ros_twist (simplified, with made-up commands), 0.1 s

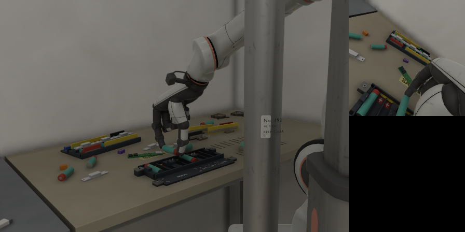R 389 328 865, 0 2 -100, 73 68 2, 39, tips 21 25 177, 21 106 178, 9 64 89, -14 60 80, -31 60 73. Base. Camera -549 246 1149, 98 7 -21, 7 -100 -3

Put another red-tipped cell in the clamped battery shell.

twist: {linear: {x: -0.013, y: -0.033, z: -0.071}, angular: {x: 0.00, y: 0.00, z: 0.00}}
gripper: {position: 0.024}
thumb: {thumb_x: 0.000, thumb_y: 0.000, thumb_z: 0.000}
index: {index_x: 0.000, index_y: 0.000, index_z: 0.000}
middle: {middle_x: 0.000, middle_y: 0.000, middle_z: 0.000}
ring: {ring_x: 0.000, ring_y: 0.000, ring_z: 0.000}
little: {little_x: 0.000, little_y: 0.000, little_z: 0.000}
cmd_vel: {linear: {x: 0.000, y: 0.000}, angular: {z: 0.00}}
